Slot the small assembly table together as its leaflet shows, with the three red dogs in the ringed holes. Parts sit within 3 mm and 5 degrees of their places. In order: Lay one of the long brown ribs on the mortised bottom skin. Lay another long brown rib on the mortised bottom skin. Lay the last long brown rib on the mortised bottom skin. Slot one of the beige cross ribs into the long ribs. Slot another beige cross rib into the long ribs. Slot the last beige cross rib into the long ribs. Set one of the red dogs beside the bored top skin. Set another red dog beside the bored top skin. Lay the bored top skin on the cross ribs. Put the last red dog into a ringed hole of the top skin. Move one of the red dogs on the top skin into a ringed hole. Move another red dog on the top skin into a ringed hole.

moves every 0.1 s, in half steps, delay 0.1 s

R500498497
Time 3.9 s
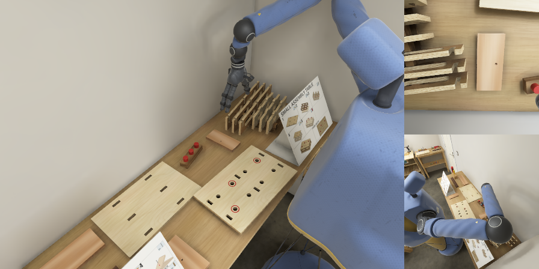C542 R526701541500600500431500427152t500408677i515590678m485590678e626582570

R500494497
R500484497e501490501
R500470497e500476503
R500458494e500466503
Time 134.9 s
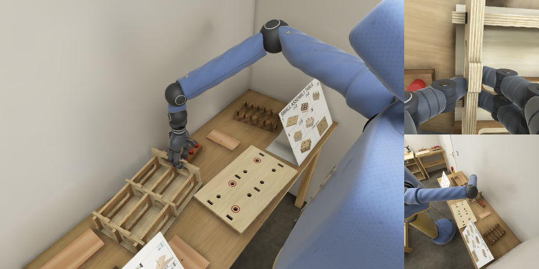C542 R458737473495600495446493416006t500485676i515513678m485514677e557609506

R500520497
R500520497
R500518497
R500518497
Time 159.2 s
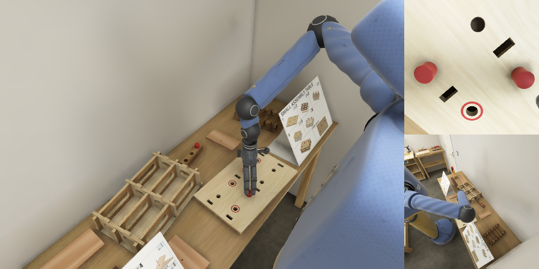C542 R532747458500600500500500400152t500408676i515591678m485590678e606612519

R498528496e499520499
R498526496e497518497
R500522497e501514499
R501512499e507512498
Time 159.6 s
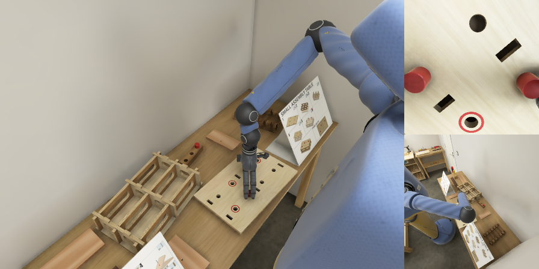C542 R532753458500600500500500400152t500408676i515591678m485590678e605616519

R501504499500500500500e508508500
Re507500501
Ri500498500
Ri500498501
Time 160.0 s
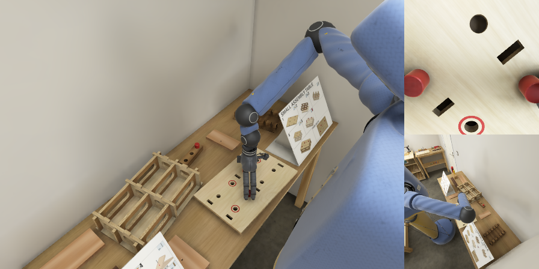C542 R532755458500600500500500400152t500408676i515592678m485590678e604617519

Rt500504501m500496501
Rt500512500m500488500
Rt500510504i500491503m500493503
Rt500518506i500482505m500487504
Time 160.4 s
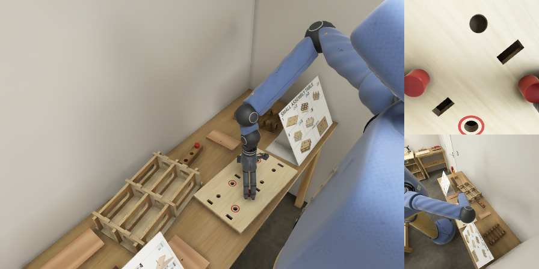C542 R532754458500600500500500400152t500413676i515591678m485584678e604617519

R500496497t500528508i500473507m500479507
R500486497i500477506
R500470497t500529505i500476505m500479504
R500444497
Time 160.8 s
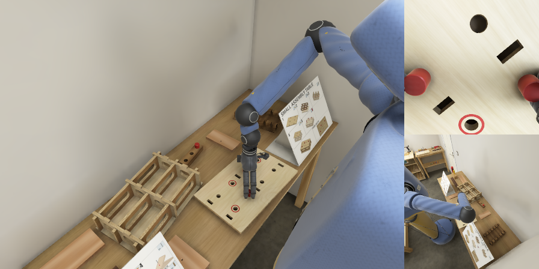C542 R532753458500600500500500400147t500415679i515586679m485583680e605616519

R498422496i500476505m500480504
R500406494
R498402496e517436499
R487410496e503438497
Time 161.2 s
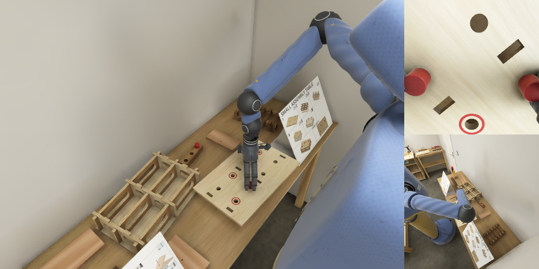C542 R532737458499600500500500400147t500415678i515587679m485582680e608608519

R470422494501498499500e484450496
R444450489500496500500e459468494
R425480484499496499500
R415492483500496497500
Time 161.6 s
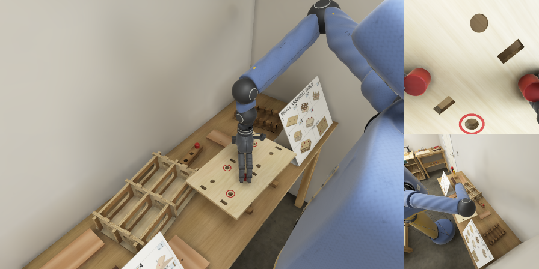C542 R524725456499600500502500400147t500415678i515587679m485582680e602597518

R413492481501494499500
R416492479500494500500e425500484
R417492480500496503500e432500482
R417492480500496503500e431502479
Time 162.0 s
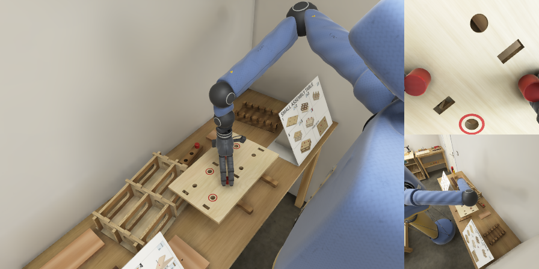C542 R504725453501600500506500400147t500415678i515587679m485582680e583597515

R416492481500494500500e430502478
R415492483500494500500e428502474
R416492481501496501500e434502474
R416492481501496501500e437502474
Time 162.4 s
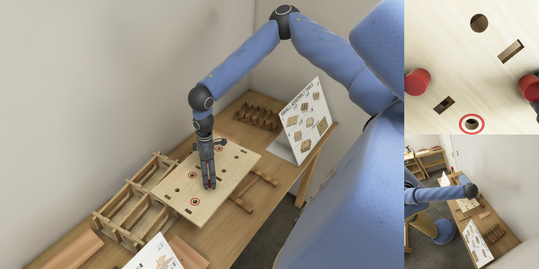C542 R485725450501600500510500400147t500415678i515587679m485582680e566597509

R416490481501496501500e434502471
R416490481500496503500e437502468
R416492481500494503500i500475505e435504464
R416494481500494500500e438504464
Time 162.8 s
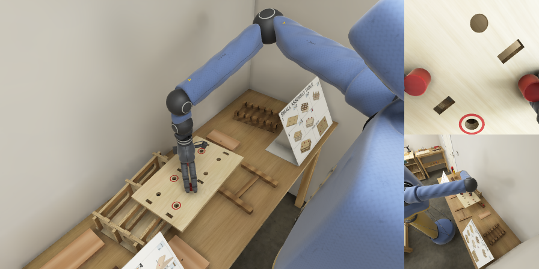C542 R467725446501600500513500401147t500415678i515587679m485582680e550597502

R415490483501496501500e438502461
R417494480501496501500e437506460
R416488481501494501500e438502455
R416492481e438504452
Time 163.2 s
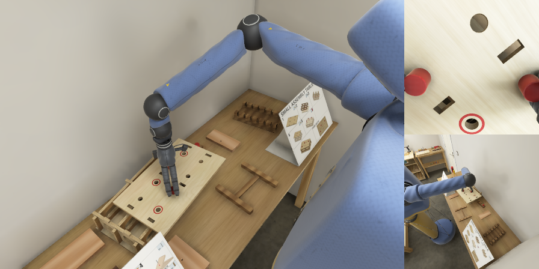C542 R447724443501600500517500401146t500415678i515587679m485582680e535598493

R419496481500496500500e439510451
R422488484500496503500e446506455
R433494484500496503500e452510458
R454500487e465510467
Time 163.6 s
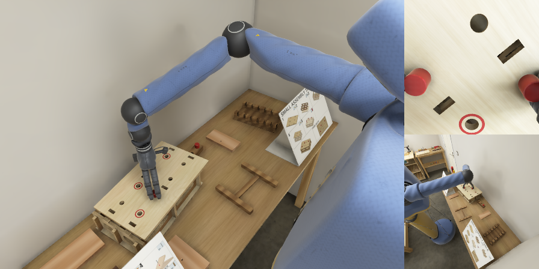C542 R430725439501600500520500402146t500415678i515586679m485582680e522599483

R474508492501498501500i500474506m500481504e477514478
R490506496e488514489
Re496502496
hold
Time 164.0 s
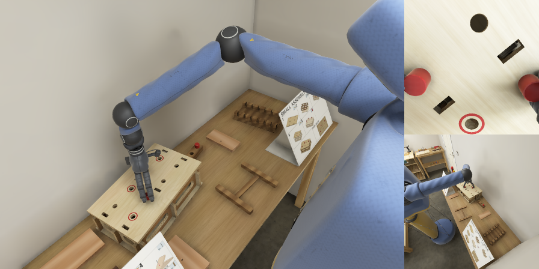C542 R424727438500600501522500402146t500415678i515586679m485582680e517601478

hold
R501500493499500501500
R500504489497500503500
R500506492
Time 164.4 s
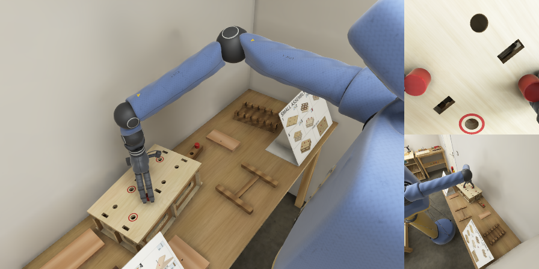C542 R424729437499600499522500402146t500415678i515587679m485582680e517603478

R500502497
R500500497
R500498497
hold
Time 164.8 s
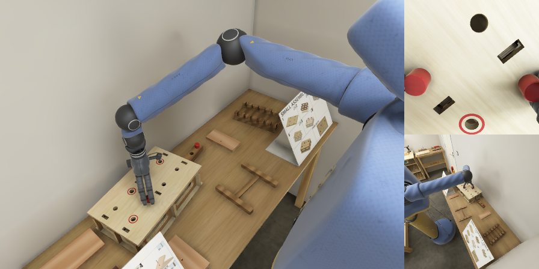C542 R424731437499600499522499402146t500415678i515587679m485582680e517604478

hold
hold
R500492497499500501500
R500496497
R501498499
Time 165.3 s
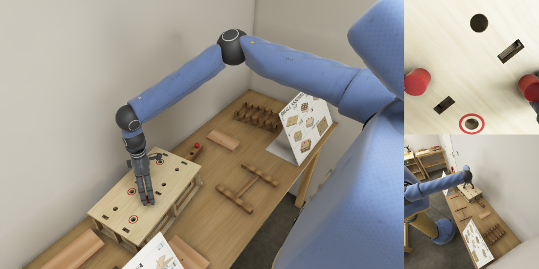C542 R424731437498600499522499402146t500415678i515587679m485582680e518604479

R500500497
R500502497
R501504496t500527505i500473506m500482504
R500508497499502501500
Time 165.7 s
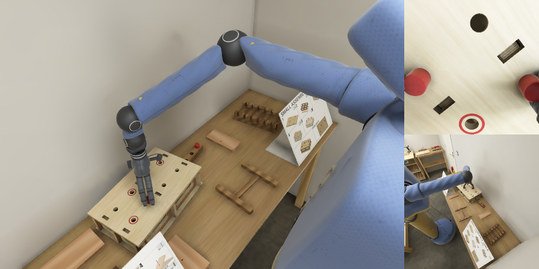C542 R424732437498600499522499402146t500415678i515587678m485582680e517605479

R500508497
R501504499
R500504497
hold
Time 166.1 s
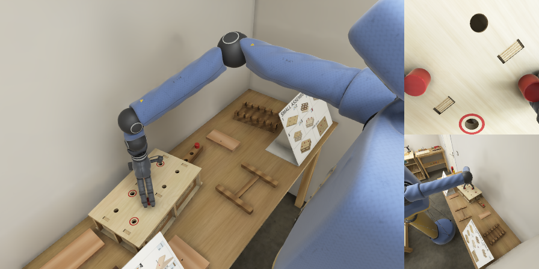C542 R424734437497600499522500402147t500415678i515587679m485582680e518607479

hold
Rt500520505i500479505m500487503
R501496499t500507502i500493502m500496501
R501494499t500499500i500501500m500501500
R500492497t500498500i500502500m500502500
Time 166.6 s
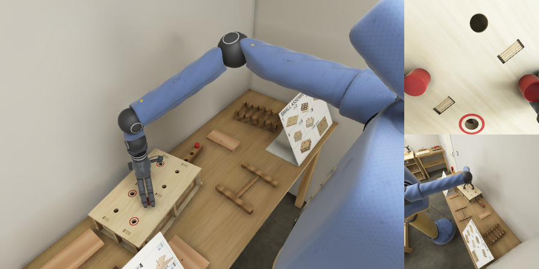C542 R424734437497600499522500402148t500415678i515587678m485583680e518607479

R500490497t500497501m500502501
R501490499t500499501
R501490499
R500488497i500498501
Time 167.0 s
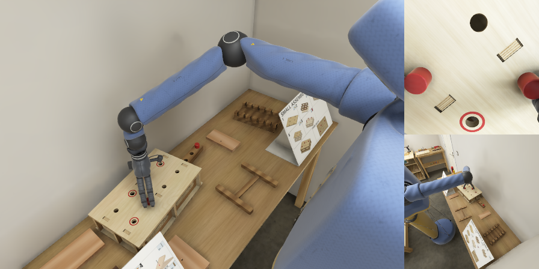C542 R424733438497600499521499402152t500411678i515590678m485586680e518606479

R500480497e497486494
R500470497i500498501m500499500
R501460496
R500458497t500498499i500500501m500501499
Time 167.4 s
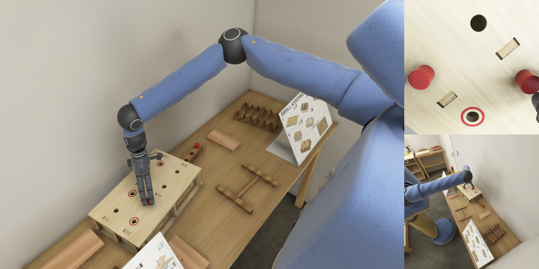C542 R424730437497600498521499402152t500412679i515589678m485586680e518603479

R500476497501500499500i500501500m500503499
Rt500497498i500501499m500504498
Rt500498499i500501499m500504498
hold
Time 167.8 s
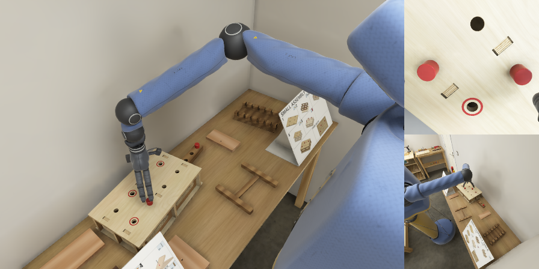C542 R424724438498600499521499402152t500409677i515589678m485588679e519600479

R503498500t500504500i500496500m500497500
R512500514t500512500i500488500m500488500
R522504535i500488500
R534508557499500499500t500510499i500489499m500490499
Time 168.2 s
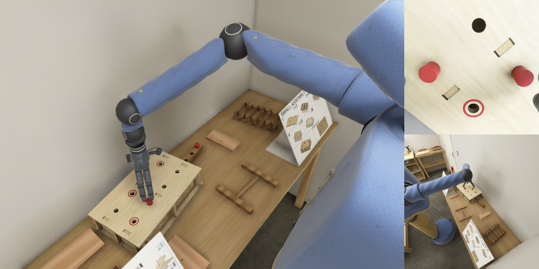C542 R425724439498600499521500402147t500414677i515584679m485584679e520600480

R545510575t500507499i500489499m500490499
R551512583t500506500i500489500m500489500e552504544
R552512585499500499500t500506500i500488500m500488500e552504541
R551512586t500507500i500487500m500488500e552506538
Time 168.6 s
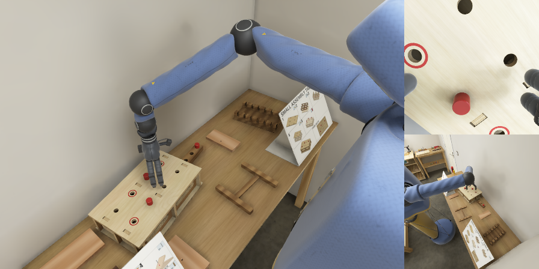C542 R434727455498600498521499402121t500426677i515569678m485569678e531600490

R551512586t500508500i500488500m500488500e553506537
R551510586499500499500t500508500i500488500m500488500e555504535
R551510586t500509500i500488500m500488500
R551512586t500509500i500488500m500488500
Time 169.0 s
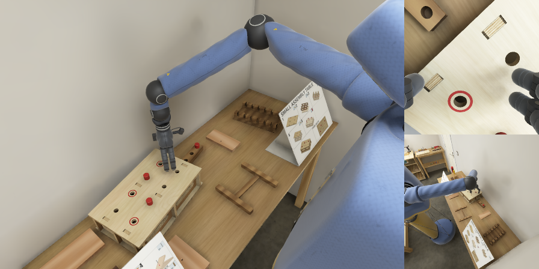C542 R445730475499600497521497402097t500435677i515554678m485555678e544600499

R551512586500500497500t500510500i500488500m500488500
R551512586t500510500i500488500m500488500
R551512586t500510500i500489500m500488500e545506523
R552512585t500512500i500495500m500495500e542502520
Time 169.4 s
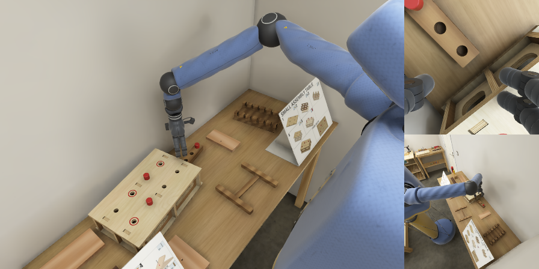C542 R457733495500600496521496402070t500447677i515539678m485540678e555602505

R552512585499500499500t500512500i500496500m500495500e539506517
R549512582t500512500e532508513
R545510578t500502500i500497500m500497500e526510511
R530514553501500499500t500510497i500491498m500491498e513514507
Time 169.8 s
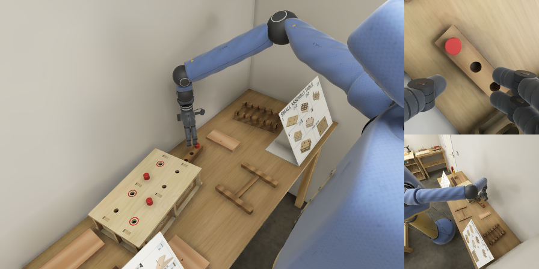C542 R469737514501600495521494402049t500461677i515532678m485533678e565602509

R519524526t500503500i500499500m500499500
R506516508t500510498i500495499m500495499
Rt500500501i500504501m500504501
hold
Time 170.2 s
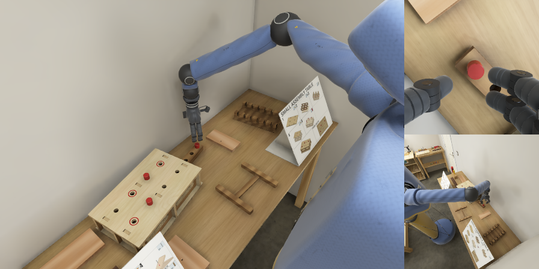C542 R473741523502600495521494402038t500468676i515528677m485528677e568604511

hold
hold
hold
R501514493
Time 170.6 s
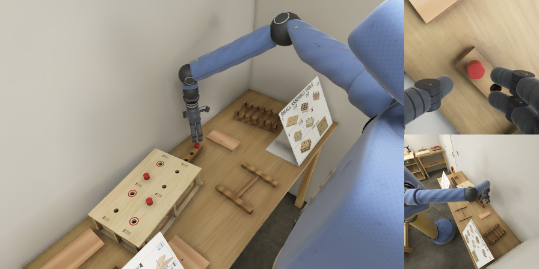C542 R473741523502600495521495402041t500467676i515531678m485531678e568604511

R503532491501500501500
R504542493
R503542494
R501538496
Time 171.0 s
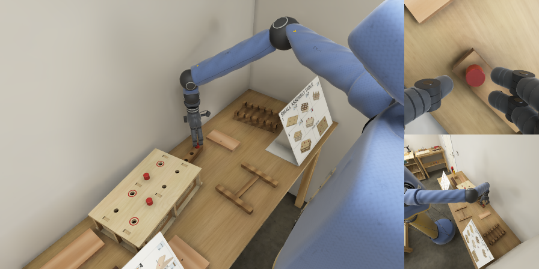C542 R474749522501600495521495402041t500467676i515531678m485531678e567608511

R500530497
R501518496
hold
hold
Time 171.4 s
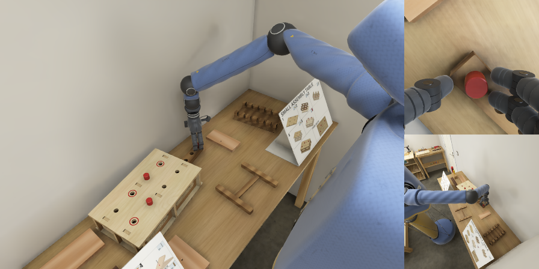C542 R474755522501600495522495402041t500467676i515531678m485531678e566613510

hold
hold
Rt500508500i500492500m500492500
Rt500512500i500488500m500488500
Rt500512500i500488500m500488500
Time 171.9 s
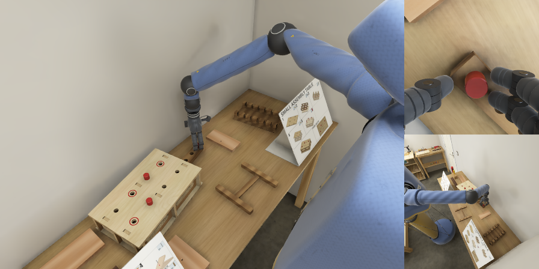C542 R474755522501600496521495402038t500469676i515530678m485530678e566613510

Rt500501500i500499500m500499500
Rt500503498i500499499m500500499
Rt500507496i500496497m500497497
Rt500510496i500493497m500494497
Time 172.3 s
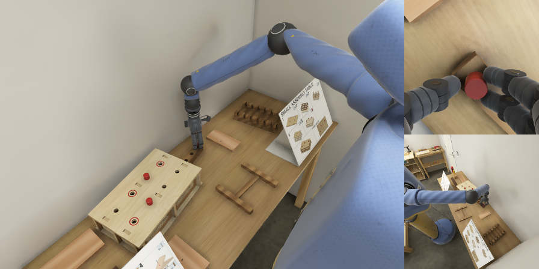C542 R474755522501600496521495402024t500476677i515523678m485522678e566613510

Rt500507497i500495498
Rt500505499i500495499m500495499
hold
R500488497
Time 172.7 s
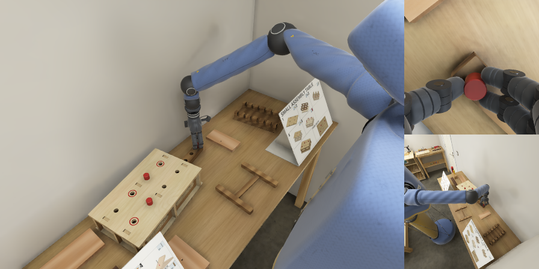C542 R474755522501600496521495402016t500481674i515520677m485519676e566613510

R500474497t500506498i500494499m500495499
R500456497m500494499
R500440497t500507498i500494498
R500428497i500493498m500494498e509462503
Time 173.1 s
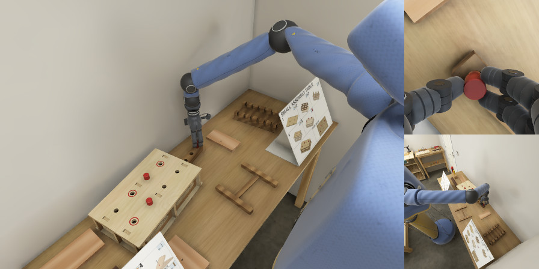C542 R474750522501600496521496402016t500481675i515519677m485519677e568610511

R501420499t500508498m500493498e506454500
R501424499e506458500
R499434499
R500458497
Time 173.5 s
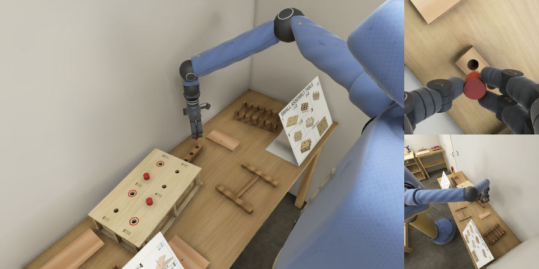C542 R474732522501600496521496402015t500481675i515519677m485519677e571598511

R500480497t500509497i500492498m500492498
hold
hold
hold
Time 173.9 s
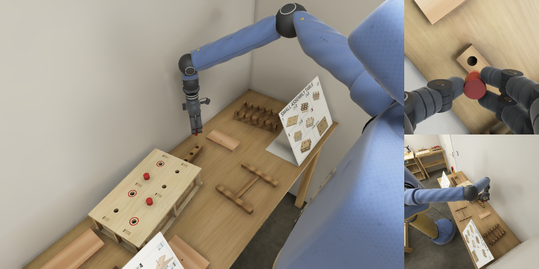C542 R474729522501600496521495402015t500481675i515519678m485518678e571597511

R498476493
R493458487
R476458467
R460468440
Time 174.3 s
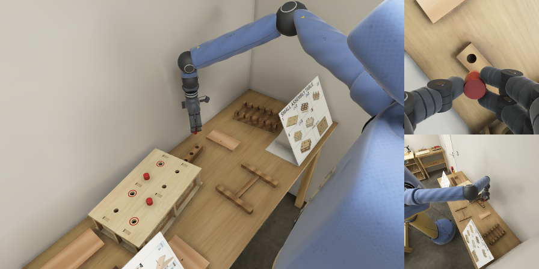C542 R473724521501600496521496402015t500481676i515519678m485518678e572594511

R445480427e446496479
R440492421e438500475
R439498418
R441498417
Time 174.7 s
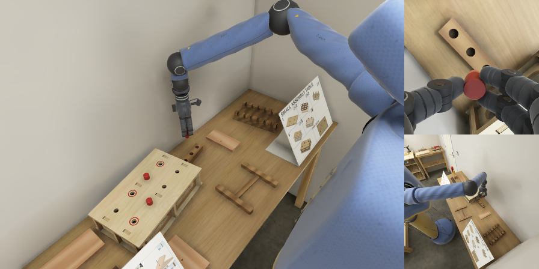C542 R460720505501600496521496402015t500481676i515519678m485518678e559593506

R442496418
R442496418
R441496417e431510463
R441498417e431508460
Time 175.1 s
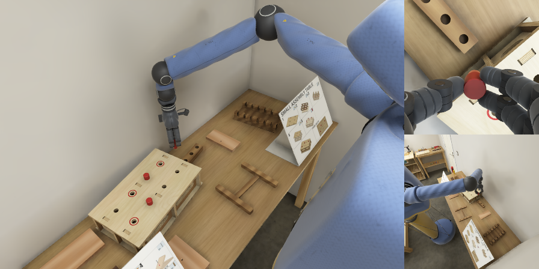C542 R449720489501600496521495402015t500481676i515519678m485518678e549594501

R439496418e432512458
R441496420e434516457
R441496420e433516454
R442498418e436512451
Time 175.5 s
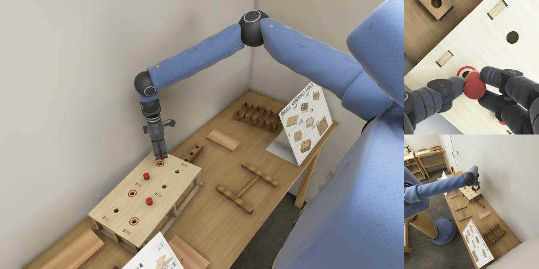C542 R435720471502600496521495402015t500481676i515519678m485518678e534595492

R441498417
R441498417
R441496420
R442500418
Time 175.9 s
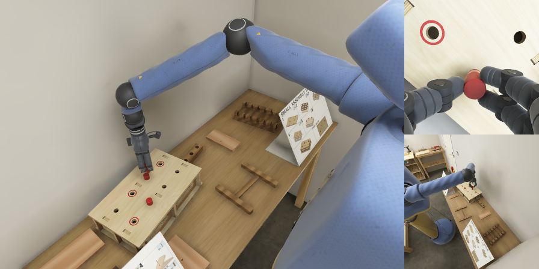C542 R422720454501600495521495402015t500481676i515519678m485518678e521597481

R444500423500500500500
R450504431
R467518453e460520455
R487528476e477520472
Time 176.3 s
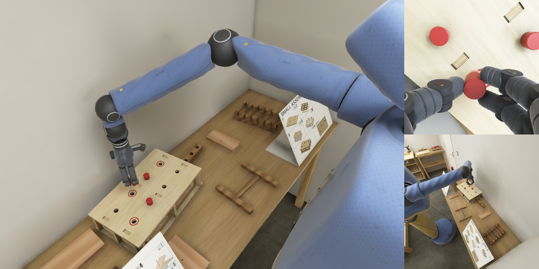C542 R409721437502600495521495402015t500481676i515519678m485518678e508601468

R497518492499500501500e490520488
hold
R501496501
hold
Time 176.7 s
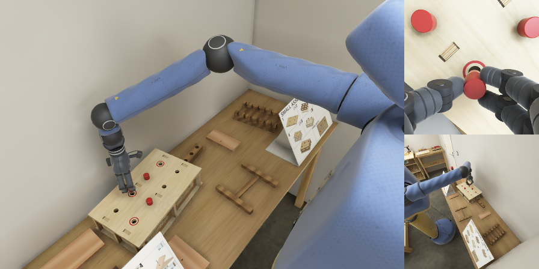C542 R407725434502600495521494402015t500481676i515519678m485518678e505603465

hold
hold
R503500491509500503500
R507504487514500505500
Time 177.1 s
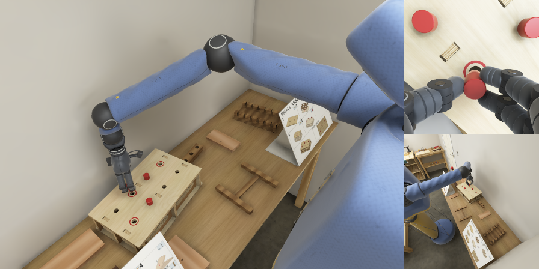C542 R407725435501600495521495402015t500481676i515519678m485518678e506603465

R505504489510500504500
R503502494
R501504496
R500508497
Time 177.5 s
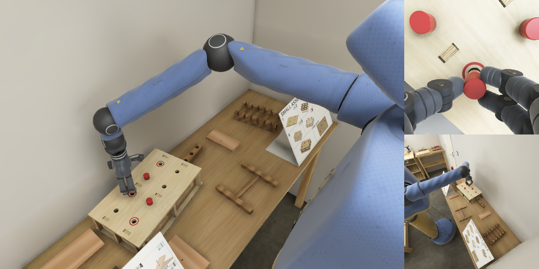C542 R408727433499600502521502402015t500481676i515519678m485518678e505603465

R500510497
R500508497
R501508499
R501508499
